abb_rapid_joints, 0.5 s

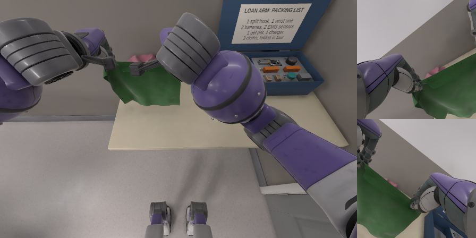R joints 72 11 -51 126 1 -104 47, 501 24 1024, 37 5 -93, 92 13 37, 0, tips 18 41 125, 22 55 127, 4 48 125, -13 47 122. L joints 80 61 -53 139 24 -87 70, 502 201 1023, 37 4 -93, -92 -10 -37, 0, tips 17 -39 125, 21 -54 127, 4 -52 126, -12 -47 122. Torso joints 421. Base. Head 0 60. Camera 156 0 1285, 50 0 -87, 0 -100 0
T_ROB_R: MoveAbsJ [72.1,11.2,-50.7,126.3,0.7,-104.2,47.4], vmax, fine, tool0;
T_ROB_R: g_MoveTo 0.0;
T_ROB_R: Set_thumb [17.8,40.9,124.6];
T_ROB_R: Set_index [22.2,54.8,126.8];
T_ROB_R: Set_middle [3.8,47.7,124.6];
T_ROB_R: Set_ring [-12.9,47.1,121.6];
T_ROB_L: MoveAbsJ [80.0,60.7,-53.2,139.0,24.4,-87.5,70.5], vmax, fine, tool0;
T_ROB_L: g_MoveTo 0.0;
T_ROB_L: Set_thumb [17.1,-39.3,125.4];
T_ROB_L: Set_index [20.7,-54.1,126.7];
T_ROB_L: Set_middle [4.2,-51.5,125.9];
T_ROB_L: Set_ring [-12.4,-47.2,122.0];
Set_torso [421.3];
Set_base [0.0,0.0,0.0];
Set_head [-0.1,60.1];

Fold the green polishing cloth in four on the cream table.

T_ROB_R: MoveAbsJ [70.9,11.9,-51.1,126.1,0.0,-102.6,47.6], vmax, fine, tool0;
T_ROB_R: Set_thumb [17.2,59.7,117.2];
T_ROB_R: Set_index [20.4,40.3,121.5];
T_ROB_R: Set_middle [4.4,43.5,122.7];
T_ROB_R: Set_ring [-12.8,47.3,121.6];
T_ROB_L: MoveAbsJ [77.1,60.7,-54.4,138.6,20.8,-85.7,71.5], vmax, fine, tool0;
T_ROB_L: Set_thumb [17.3,-60.9,116.8];
T_ROB_L: Set_index [20.3,-38.7,121.0];
T_ROB_L: Set_middle [4.6,-45.3,122.9];
T_ROB_L: Set_ring [-12.3,-47.0,121.9];
